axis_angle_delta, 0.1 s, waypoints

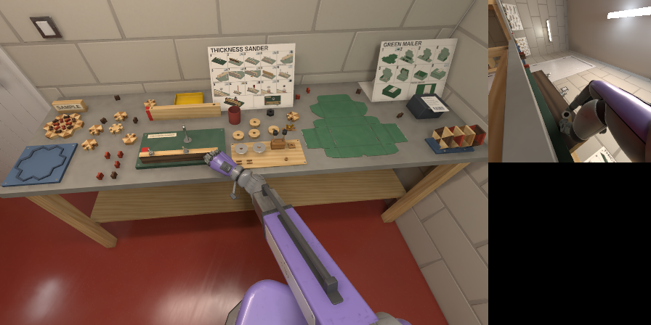R 521 529 44, 50 76 -42, -27 59 76, 0, tips 16 33 122, 16 62 122, 7 33 78, -8 30 70, -18 31 63. Base. Camera 25 197 780, 57 20 -80, 33 -94 0

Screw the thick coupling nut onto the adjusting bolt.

position: 0.0 0.1 0.0; thumb: 0.0 -0.1 0.0; index: 0.0 0.1 0.0; middle: 0.0 0.0 0.1; ring: 0.0 0.0 0.1; little: 0.1 0.0 0.1
base: 0.0 -0.1 0.0
